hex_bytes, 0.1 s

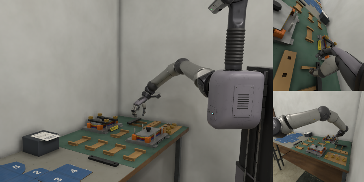R 25 378 1516, 1 100 0, -91 1 -41, 39, tips 13 14 104, 20 66 105, 5 66 105, -8 34 56. Base. Camera 1307, 0 15 99, 100 -2 0

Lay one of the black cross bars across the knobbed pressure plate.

71781D83C7F9803A3881D800800800800800800800800800800800800800800800
